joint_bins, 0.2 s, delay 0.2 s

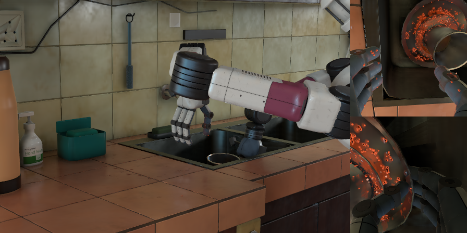R joints 119 19 66 88 96 57 -23, 652 -25 38, 8 17 -98, 1 -98 -17, 0, tips 0 -8 144, 23 3 145, 0 8 146, -23 5 146. L joints 133 47 80 98 -75 -85 140, 639 220 234, 6 -12 -99, -1 -99 12, 75, tips 0 47 146, 23 -47 147, 0 -46 148, -23 -45 148. Torso joints 84. Camera -530 1410 590, 71 -68 -18, -69 -73 1

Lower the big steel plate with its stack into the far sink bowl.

128 122 129 122 132 133 127 0 128 127 128 128 129 128 128 129 127 128 128 127 133 128 127 127 129 120 126 255 128 128 128 128 128 128 128 128 128 128 128 128 128
